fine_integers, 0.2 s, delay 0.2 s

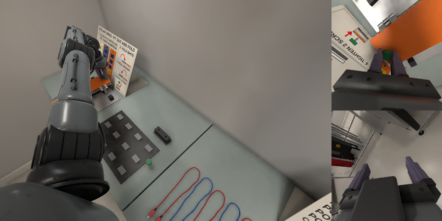R -416 -257 949, -78 -20 -59, 15 86 -49, 94. L 51 891 873, 0 0 -100, -93 37 0, 24. Base. Head 72 52. Camera 184 72 1462, 20 59 -78, 95 -32 0
-41636,-25688,94935,-4464,-22028,4976,9400,5117,89093,87323,17630,-25943,15,2433,0,0,0,12479,9018

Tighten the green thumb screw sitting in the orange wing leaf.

-41636,-25682,94936,-4464,-22029,4975,9400,5116,89085,87312,17575,-25980,24,3933,-6,2,1,12471,9018
